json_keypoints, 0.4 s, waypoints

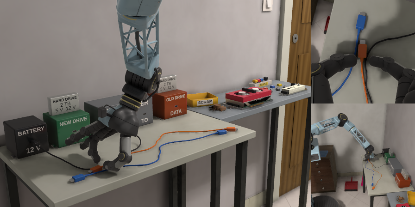R 770 177 794, 19 49 -85, 98 -12 15, 22, tips 0 -24 158, 30 124 157, 0 22 160, -30 125 157. Camera 56 865 1242, 58 -77 -27, -80 -60 -2
{"arm": {"points": [747.3, 117.6, 896.2, 749.5, 179.3, 791.2, 791.2, 174.2, 797.7], "thumb": [0.0, -24.1, 157.9], "index": [30.3, 124.4, 157.0], "middle": [0.0, 21.7, 159.9], "ring": [-30.3, 124.6, 156.8]}}

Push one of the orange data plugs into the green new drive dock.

{"arm": {"points": [747.3, 117.7, 892.3, 750.6, 179.3, 787.4, 790.0, 174.5, 793.5], "thumb": [0.0, -22.6, 157.5], "index": [30.3, 124.0, 157.7], "middle": [0.0, 19.7, 159.9], "ring": [-30.3, 125.1, 157.2]}}
